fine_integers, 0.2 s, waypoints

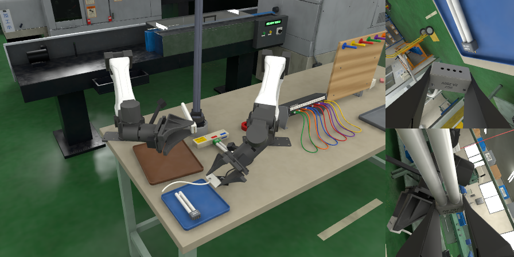R 376 -1 256, 15 99 4, 15 -6 99, 31. L 442 75 111, 44 -70 -56, 28 70 -66, 44. Camera 1221 52 779, -85 -5 -53, -6 100 0
37642,-67,25564,-3368,-21499,-22562,3133,44222,7547,11079,1100,23847,-10444,4444

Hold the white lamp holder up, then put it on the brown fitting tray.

37647,-42,25563,-3372,-21528,-22528,2133,44610,6444,12751,-226,23492,-11804,3444
